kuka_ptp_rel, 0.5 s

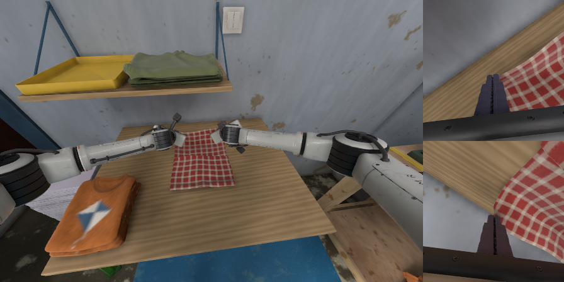R joints 73 23 -94 77 -160 54 56, 722 -114 921, 82 1 -57, -25 90 -35, 2. L joints 74 24 -95 78 20 -53 58, 720 117 921, 82 -1 -57, -24 -91 -34, 1. Torso joints 404. Base. Head -6 43. Camera 153 -9 1378, 73 -7 -68, -10 -100 0

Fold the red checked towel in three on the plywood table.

R: PTP_REL {A1 -3.07, A2 -2.67, A3 4.63, A4 -7.04, A5 0.29, A6 -3.41, A7 7.44}
R: GRIP(0.2)
L: PTP_REL {A1 -2.67, A2 -2.55, A3 3.82, A4 -7.05, A5 0.77, A6 3.52, A7 7.71}
L: GRIP(0.0)
